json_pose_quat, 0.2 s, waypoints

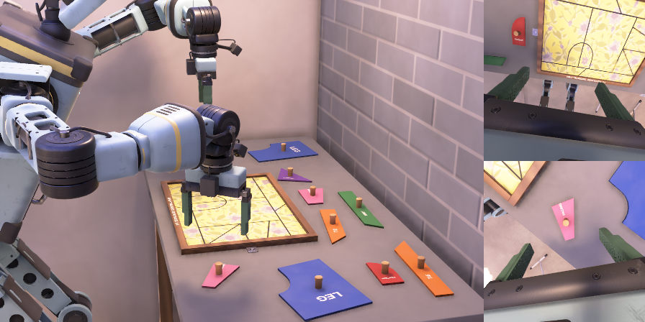R 439 -397 120, -1 3 -100, 88 -47 -2, 110. L 467 52 255, 0 0 -100, 0 -100 0, 110. Base. Camera 297 -1672 696, 14 93 -33, 99 -15 0
{"right": {"position": [0.439, -0.397, 0.120], "rotation": [0.016, -0.857, -0.515, -0.004], "gripper": 0.110}, "left": {"position": [0.467, 0.052, 0.255], "rotation": [0.000, 1.000, 0.000, 0.000], "gripper": 0.110}, "base": [0.000, 0.000, 0.000]}

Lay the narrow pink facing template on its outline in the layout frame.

{"right": {"position": [0.445, -0.395, 0.120], "rotation": [0.001, -0.841, -0.541, 0.005]}, "left": {"position": [0.467, 0.052, 0.254]}}
